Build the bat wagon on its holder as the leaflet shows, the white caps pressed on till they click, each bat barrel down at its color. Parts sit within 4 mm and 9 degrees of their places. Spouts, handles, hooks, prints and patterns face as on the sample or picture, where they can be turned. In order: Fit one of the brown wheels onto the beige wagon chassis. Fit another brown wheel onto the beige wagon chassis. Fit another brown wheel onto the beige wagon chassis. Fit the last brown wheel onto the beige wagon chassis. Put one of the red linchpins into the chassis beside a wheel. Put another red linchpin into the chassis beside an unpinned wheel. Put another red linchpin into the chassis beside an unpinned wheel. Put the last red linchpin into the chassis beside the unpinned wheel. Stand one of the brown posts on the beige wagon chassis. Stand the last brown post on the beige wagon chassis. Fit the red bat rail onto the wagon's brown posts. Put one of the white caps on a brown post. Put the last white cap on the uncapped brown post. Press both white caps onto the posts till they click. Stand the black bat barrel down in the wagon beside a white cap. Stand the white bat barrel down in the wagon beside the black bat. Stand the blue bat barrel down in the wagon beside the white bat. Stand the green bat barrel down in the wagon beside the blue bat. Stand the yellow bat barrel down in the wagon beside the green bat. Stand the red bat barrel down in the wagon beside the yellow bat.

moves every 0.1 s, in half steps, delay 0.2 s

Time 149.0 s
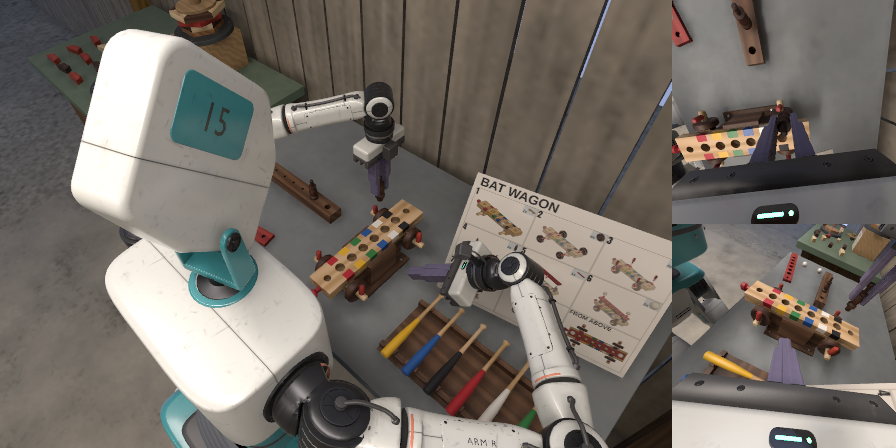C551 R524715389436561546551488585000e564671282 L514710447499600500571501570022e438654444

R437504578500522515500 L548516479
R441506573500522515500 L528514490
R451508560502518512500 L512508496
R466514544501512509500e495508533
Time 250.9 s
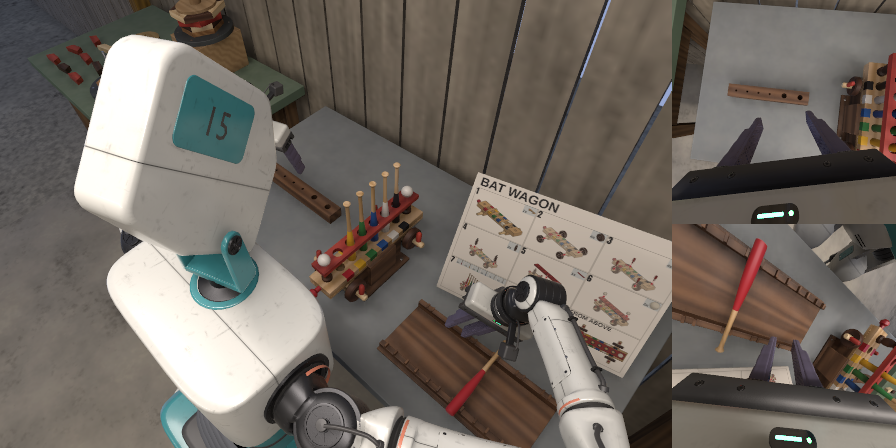C551 R549726357466590526419458541029e562649266 L453692457517594529586500449080e368644442

R545528460473518508500
R537522468478514506500
R525518476485510505500
R516510487490506502500
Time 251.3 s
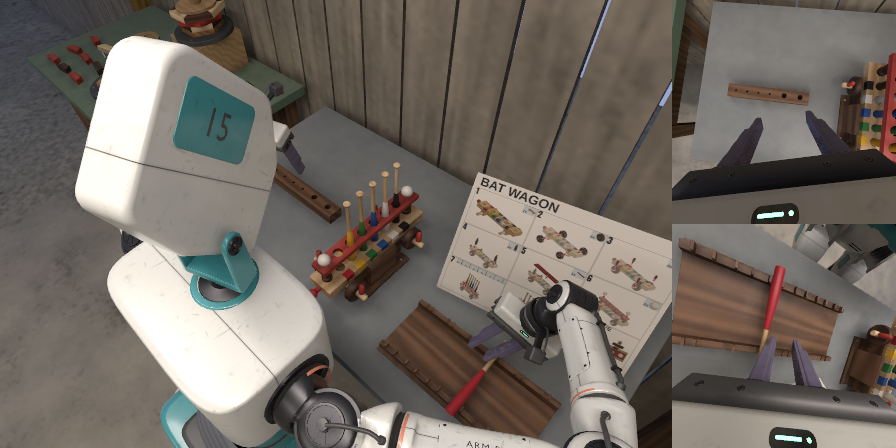C551 R559733347461591511430462560029e563649271 L453692457517594529586500449080e368645442

R507504494
R503502499498502499500
R500500500
R500500500500500500500
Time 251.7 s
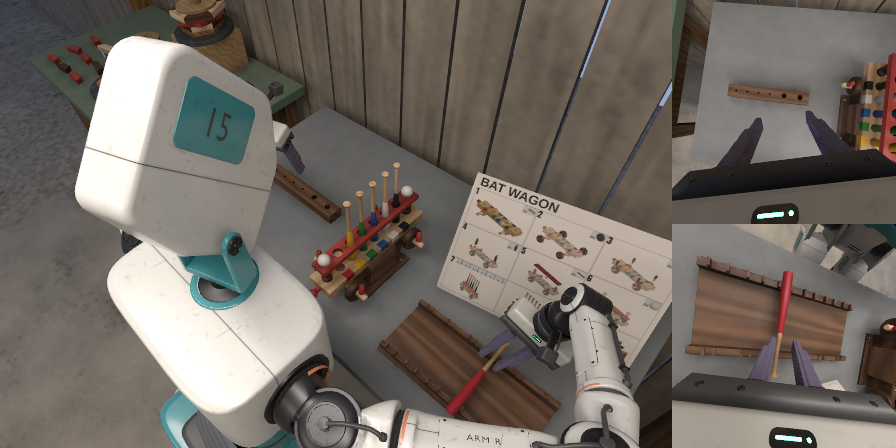C551 R563736344459591506434466567029e564650274 L453692457517594529586500449080e368645442

hold
R500506500
R500516500
R499526502
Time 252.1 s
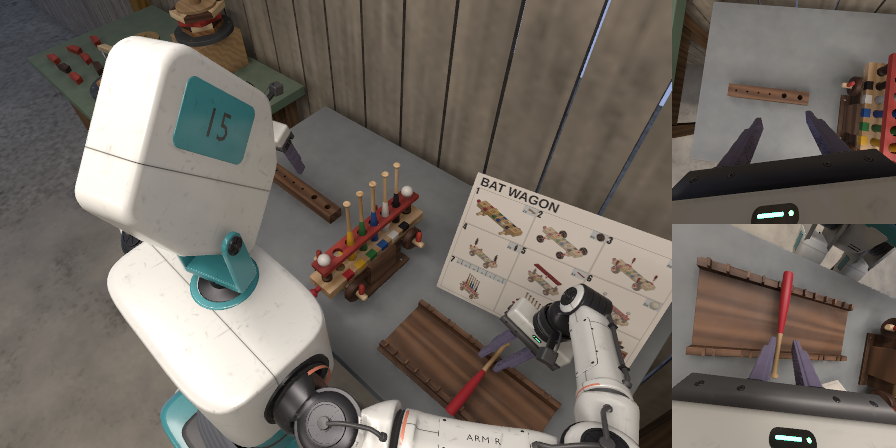C551 R563736343459591506434466567029e564650274 L453692457517594529586500449080e368645442

R499532502500498500500
R500526500
R500518500
R500508500
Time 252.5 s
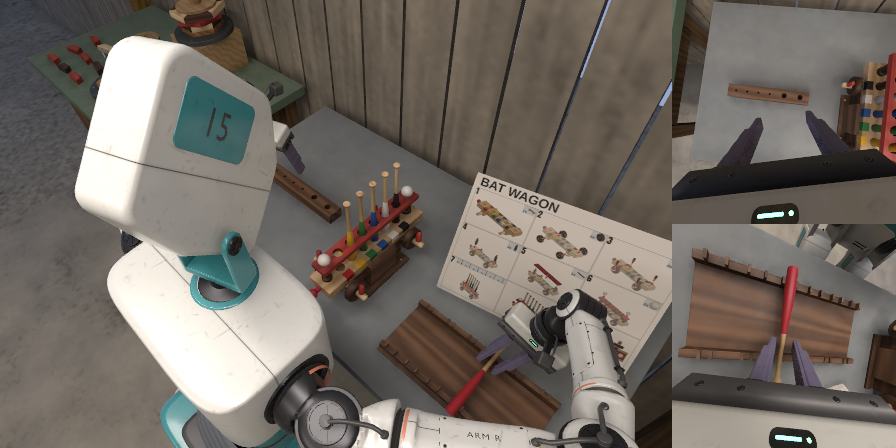C551 R563742344459591505434466567029e564652275 L453692457517594529586500449080e368645442

hold
R500500500500500500471
hold
hold
hold
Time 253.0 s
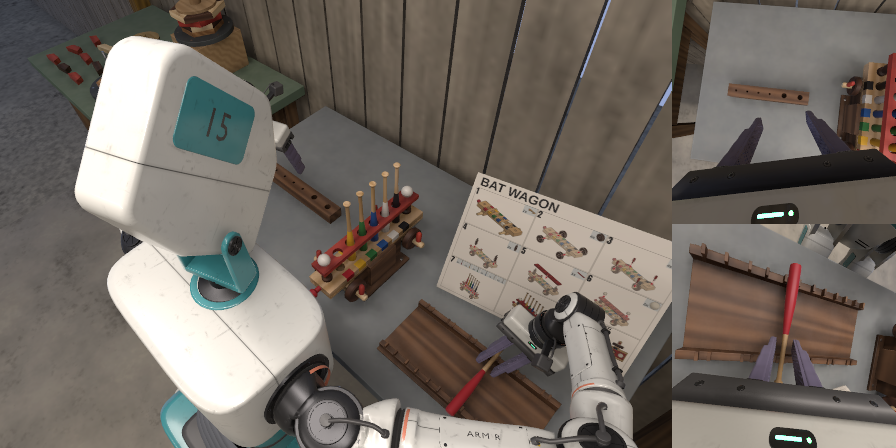C551 R563743344459591505434466567029e565653276 L453692457517594529586500449080e368645442

hold
hold
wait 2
R500488500
R497476501
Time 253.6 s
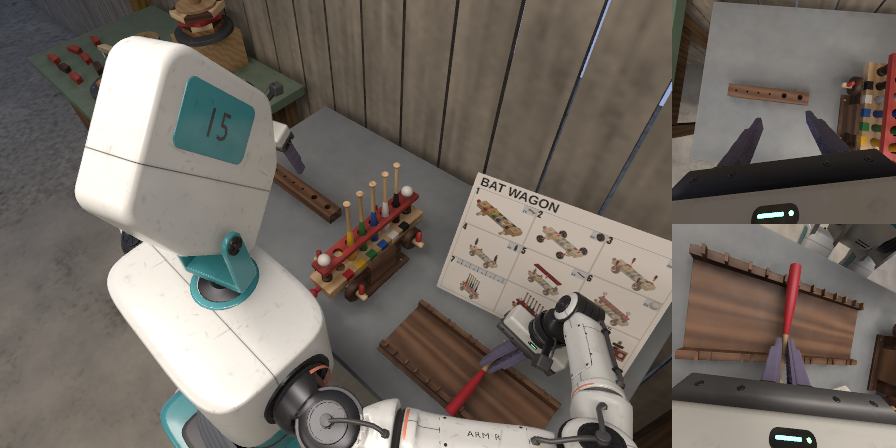C551 R563743344459591505434466567009e565653276 L453692457517594529586500449080e368645442

R493460506504498500500
R484448513511494500500e494480478
R471444523520486500500e493480475
R458446532526482500500
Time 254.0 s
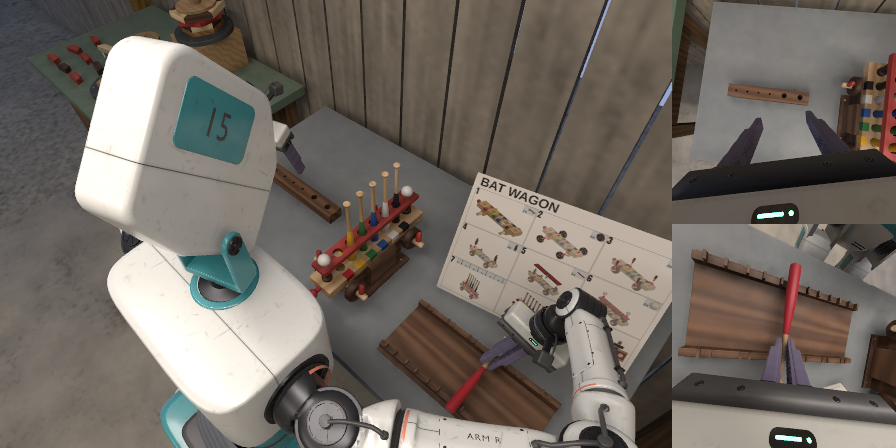C551 R563738344459591506433465566009e564652274 L453692457517594529586500449080e368645442

R452448536529480499500
R451446538530478500500
R450446537530478500500
R451448538530480500500
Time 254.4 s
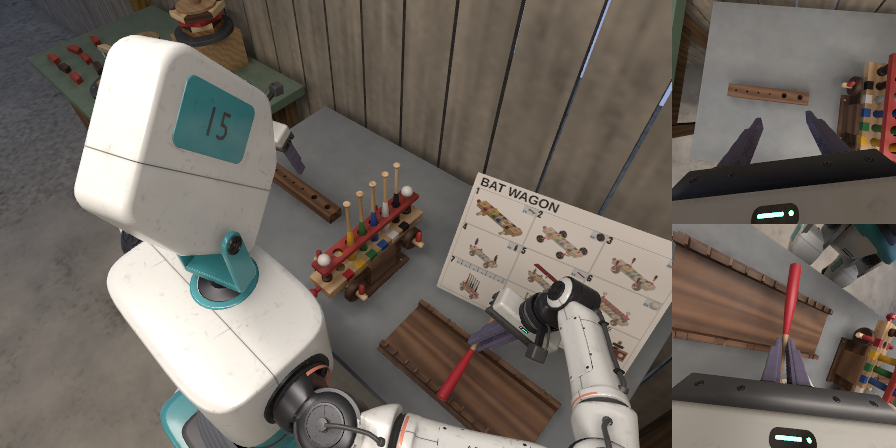C551 R554726351459589517425456550009e563649268 L453692457517594529586500449080e368644442

R450446537532480501500
R450446537532480501500
R450446537530480500500e497494492
R450446537530478500500e499492502
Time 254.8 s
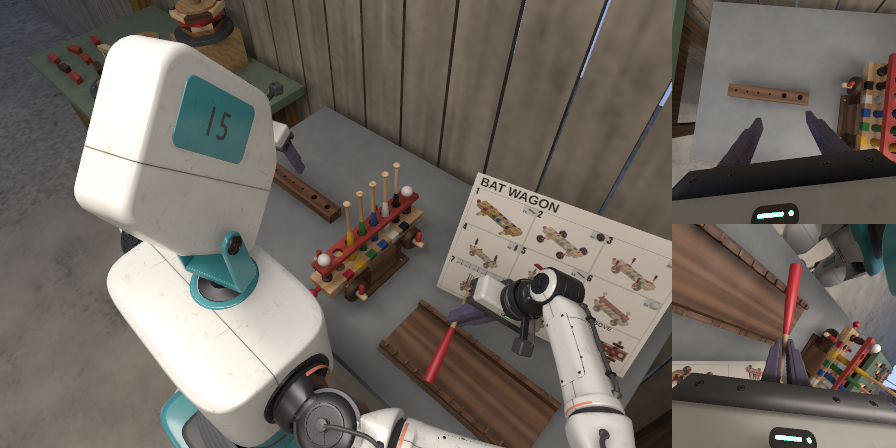C551 R544715359456584531419448526009e561649264 L453692457517594529586500449080e368644442

R450446537530478500500e500496500
R450446537530480500500e501498503
R450444537530480500500
R448444537532478501500
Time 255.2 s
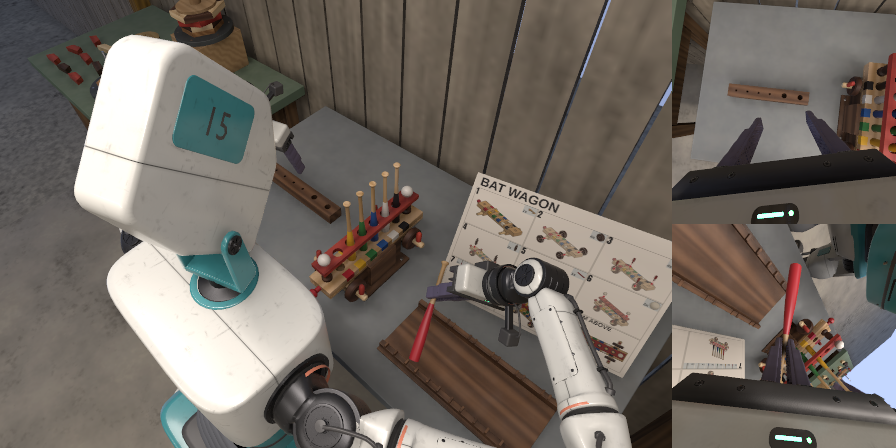C551 R533703367451576542416446500009e561648264 L453692457517594529586500449080e368644442

R449446535532478501500
R449446533531480498500
R450444536531480498500
R449444535530480500500e506496522
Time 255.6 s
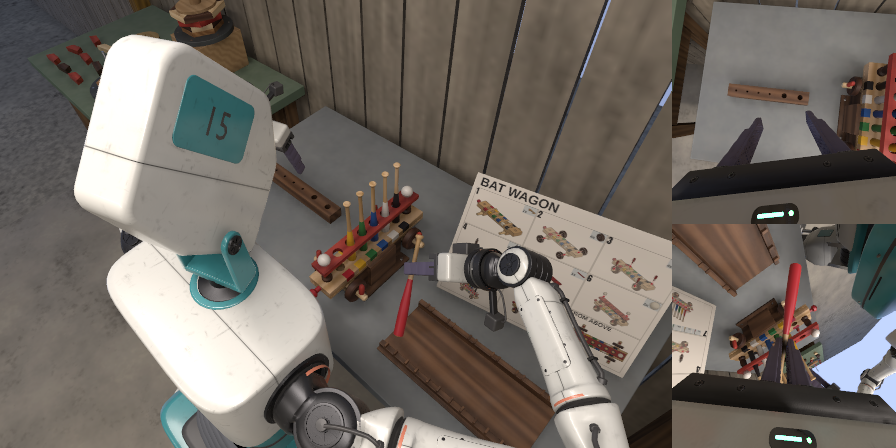C551 R521691375444565550418449474009e562648266 L453692457517594529586500449080e368644442

R449446535530480500500e506496526
R449446533532480501500e506500533
R449454533532480501500
R449464533530480500500
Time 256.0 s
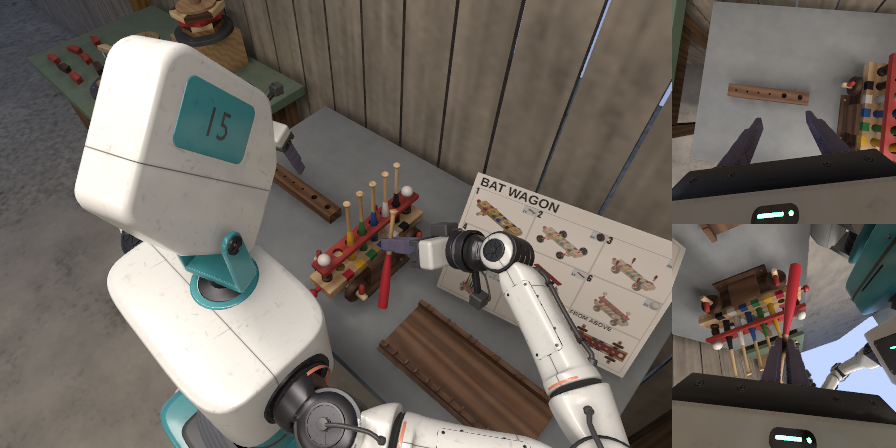C551 R510678383436554555423460451009e563647271 L453692457517594529586500449080e368644442

R447474534530478500500
R447482534531478498500e510538550
R447494532531480498500e506544552
R450502531530480500500e504550552
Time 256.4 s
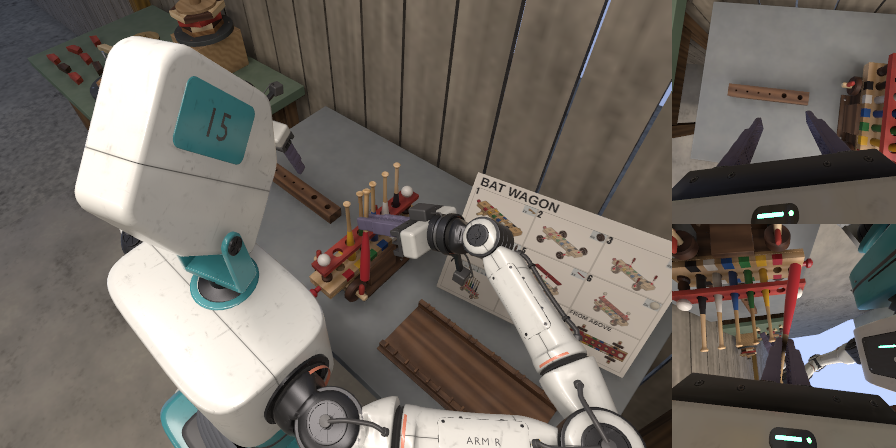C551 R499670390428542555432474431009e565650280 L453692457517594529586500449080e368645442

R453508528528482501500e499558549
R460510524523486501500
R472508516517490501500
R483508510511494500500
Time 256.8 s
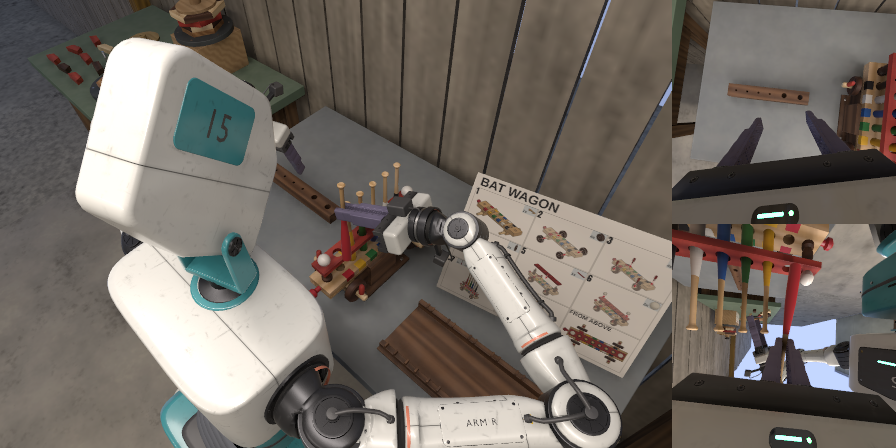C551 R487670397420530551444492417009e566661292 L453692457517594529586500449080e368645442

R491502505
R497500501
hold
hold
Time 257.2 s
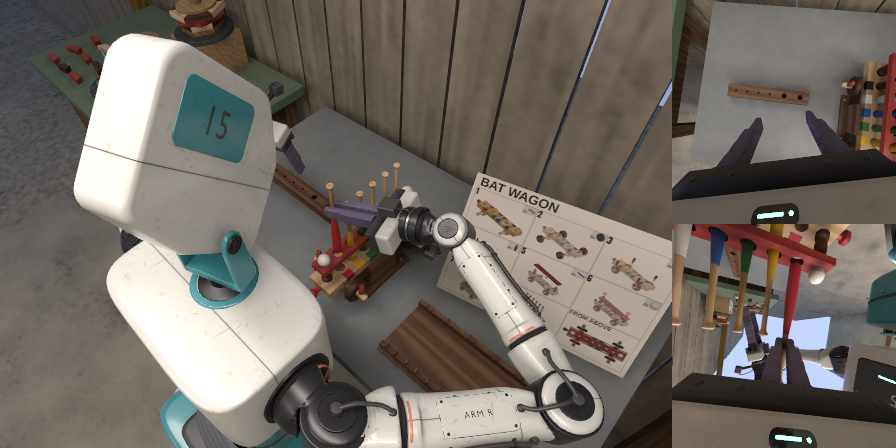C551 R483671400417525550448500414009e565666297 L453692457517594529586500449080e368644442

R500504500501500498500
R500512500
R499526497499500497500
R499540497
R500548500
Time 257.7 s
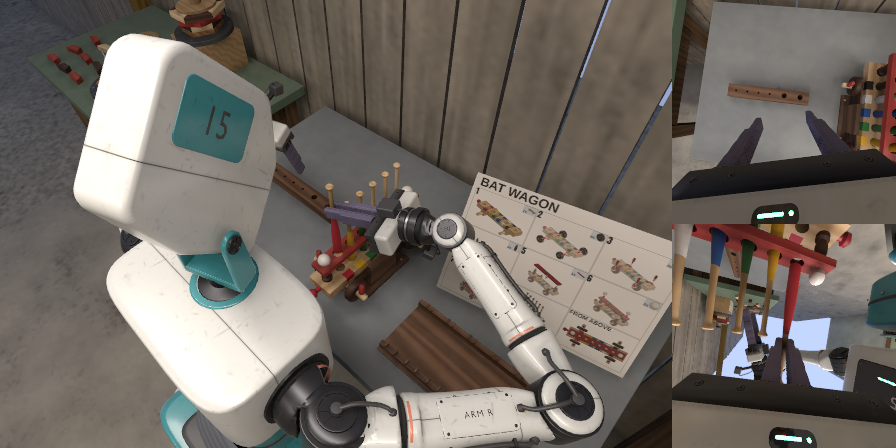C551 R483673400417526550448501414009e565666297 L453692457517594529586500449080e368644442

R500554500
R500556500e496522498
R500552500
R500540500
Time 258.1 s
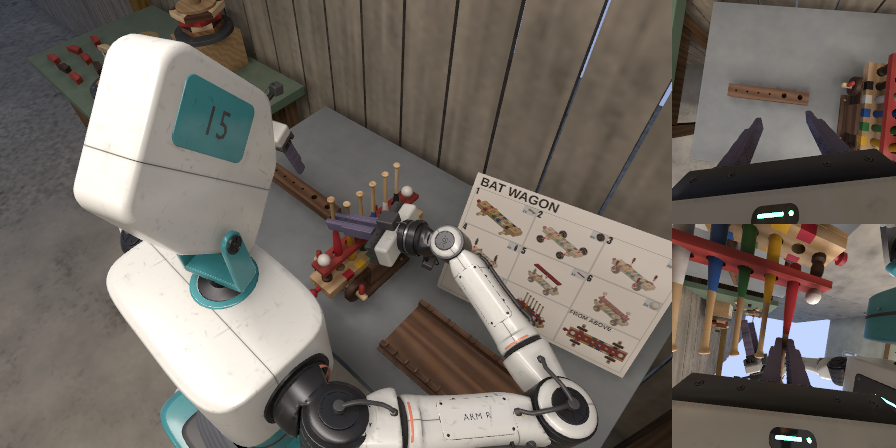C551 R483683400418527550448500414009e564672296 L453692457517594529586500449080e368644442

R500530500
R500516500
hold
hold
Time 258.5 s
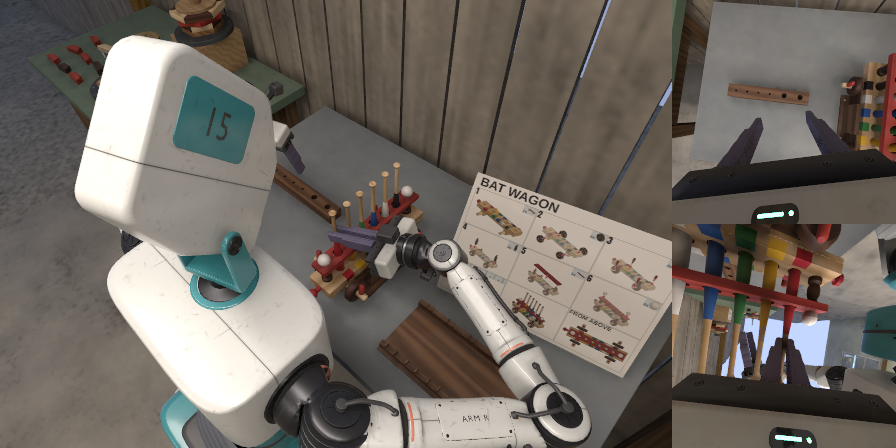C551 R483692400418527550448500414009e563676295 L453692457517594529586500449080e368644442

R500498500500500500514
hold
hold
hold
hold
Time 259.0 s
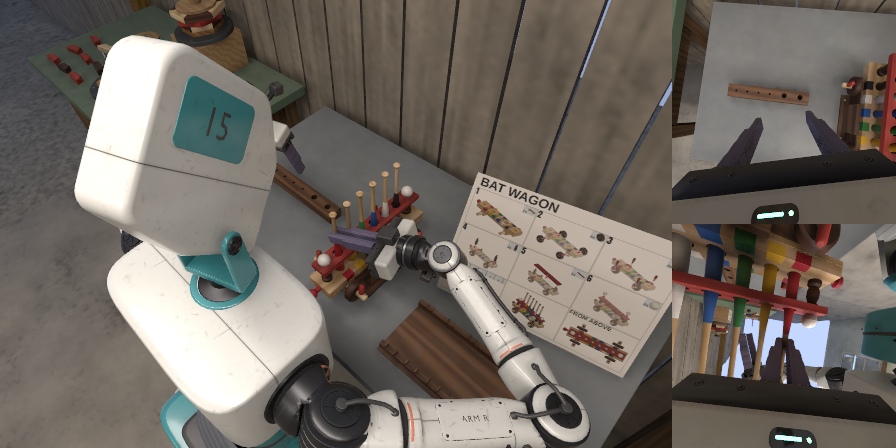C551 R483692400418527550448500414013e563676295 L453692457517594529586500449080e368644442

hold
R503500499
R509498495
R520496489500500500540
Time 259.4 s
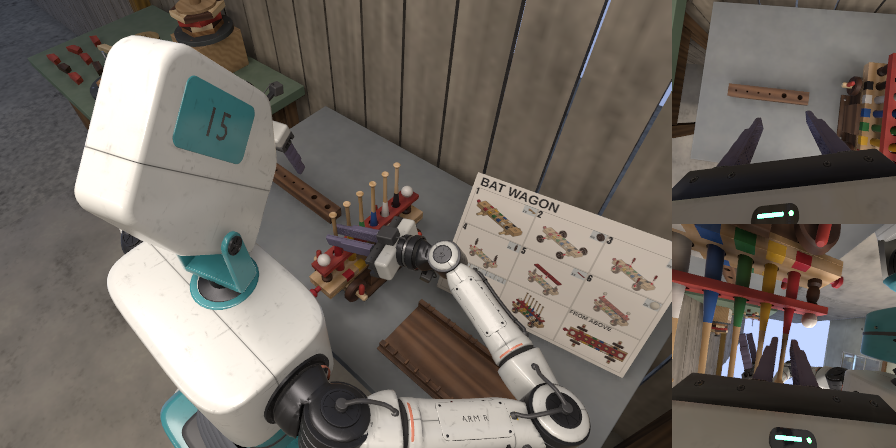C551 R483692400418527550448500414023e563676295 L453692457517594529586500449080e368644442

R539496475500500500540
R557500463500500500540e503494447
R568508452500500500540
R574516447500500500540
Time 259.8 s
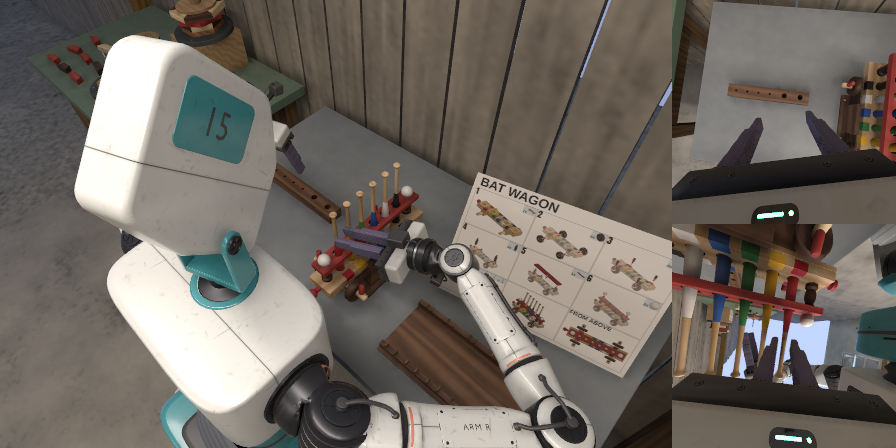C551 R489692396418527550448500414023e564676291 L453692458517594529586500449080e368644442

R580520443500498500527
R580520443e492492440
R580520443
R580520443500500500500
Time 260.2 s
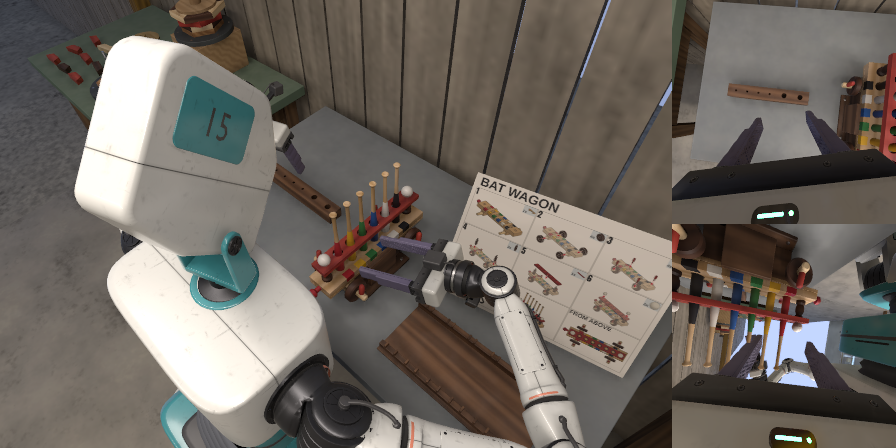C551 R506695384418527550448501414080e563676276 L453692457517594529586500449080e368645442

R580522443
R580522443
R582520443e493492475
R580520444e496490483
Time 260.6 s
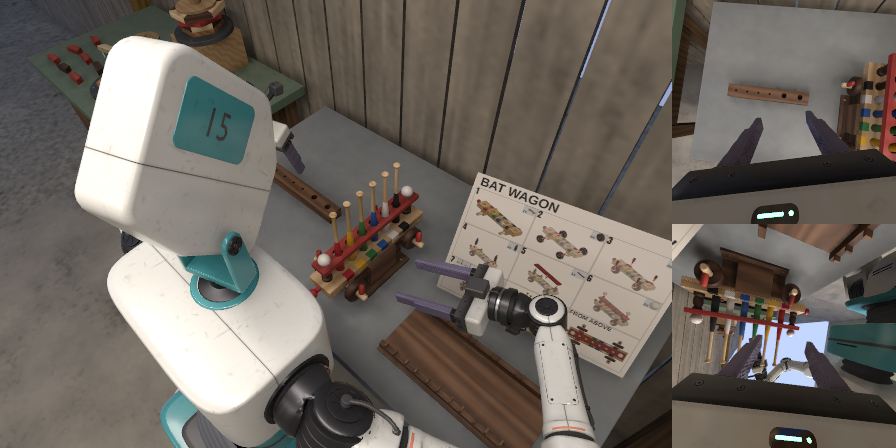C551 R524699371418527550448501415080e560674266 L453692457517594529586500449080e368645442

R580520444e496494488
R580522443e500496496
R580520443
R579520446
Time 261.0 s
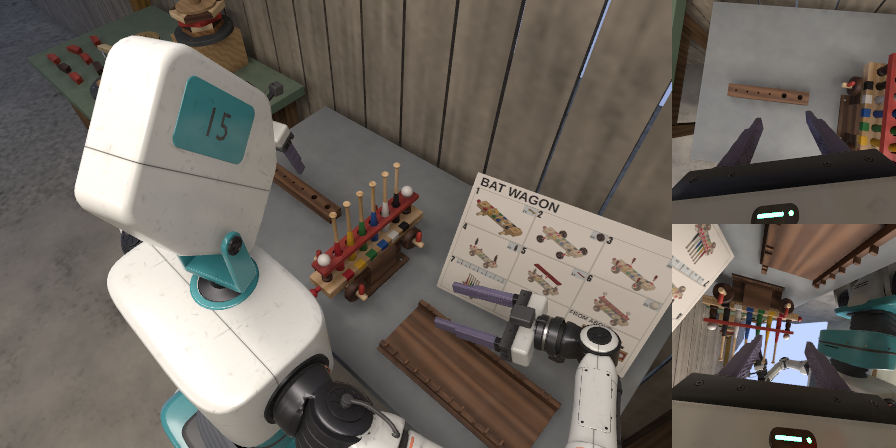C551 R542704358418527550448501415080e559673261 L453692457517594529586500449080e368645442

R570520451
R558516459
R539510473
R521508485
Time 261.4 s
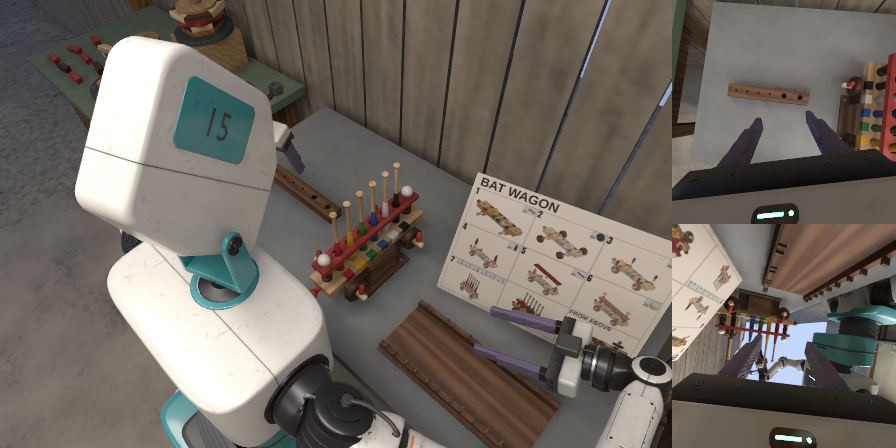C551 R558708346418527550448501415080e559674262 L453692457517594529586500449080e368645442

R509504493
hold
hold
hold
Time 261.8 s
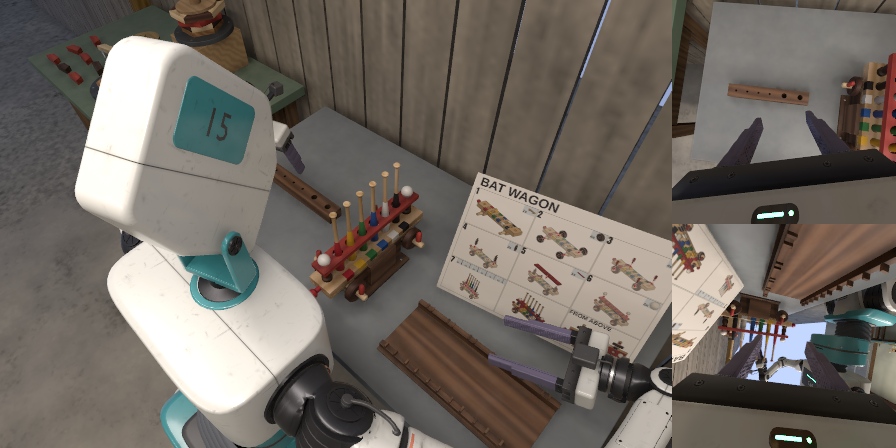C551 R562709343418527550448501414080e560675264 L453692457517594529586500449080e368645442

hold
hold
hold
hold
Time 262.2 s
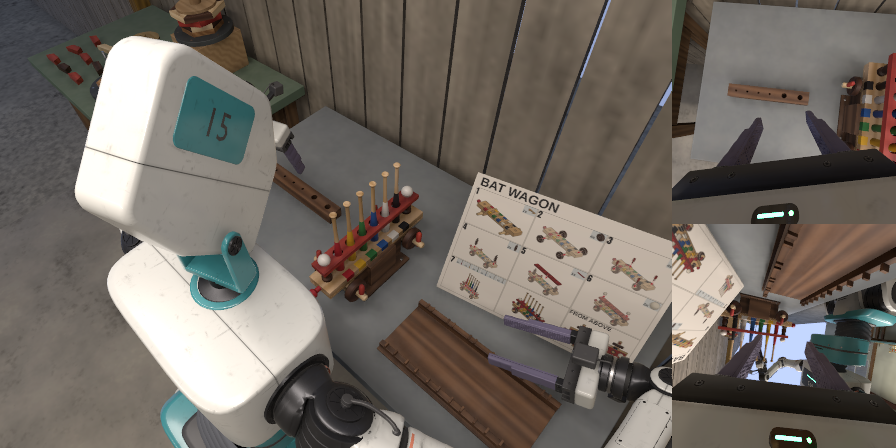C551 R562709343418527550448501414080e560675264 L453692457517594529586500449080e368645442

hold
hold
hold
hold
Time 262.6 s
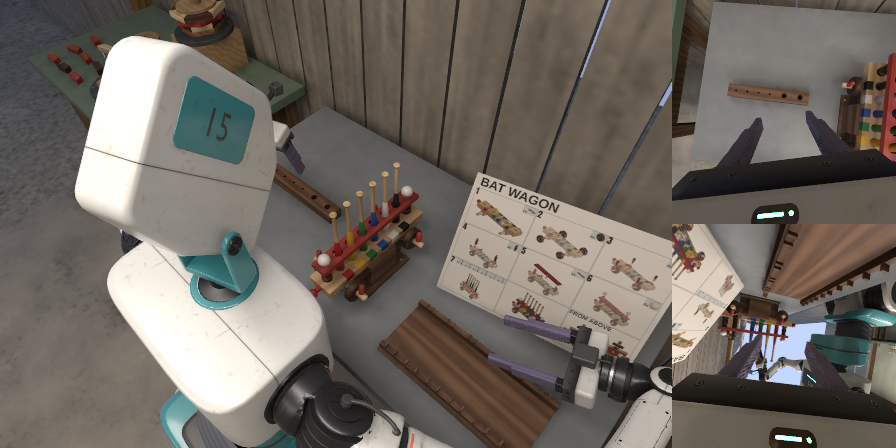C551 R562709343418527550448501414080e560675264 L453692457517594529586500449080e368645442

done
